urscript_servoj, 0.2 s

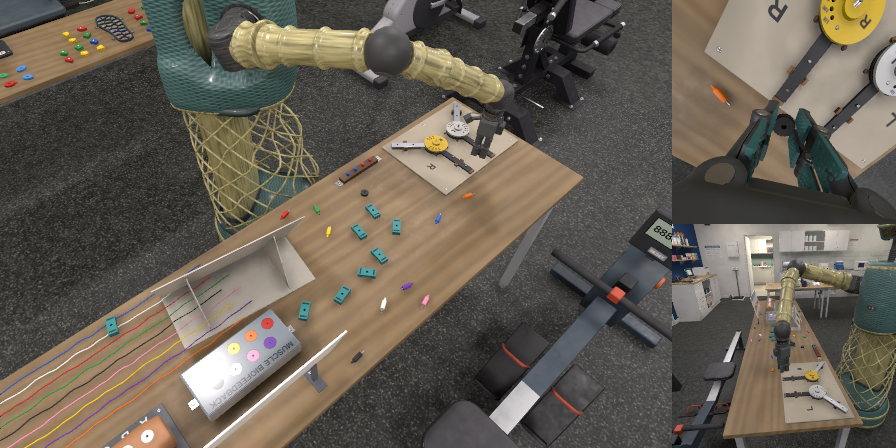R joints 109 22 42 78 -59 -57 -124, 882 -158 114, 0 0 -100, 28 96 0, 24. Torso joints 687. Base. Camera 605 -1424 1232, -11 60 -79, 98 19 0
servoj([1.9101, 0.3838, 0.7278, 1.3687, -1.0366, -0.9929, -2.1683])
rq_move(200)
set_torso([0.687])
set_base([0.000, 0.000, 0.0000])

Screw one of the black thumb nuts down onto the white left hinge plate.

servoj([1.9066, 0.3477, 0.7733, 1.4269, -1.0835, -0.9924, -2.2962])
rq_move(255)
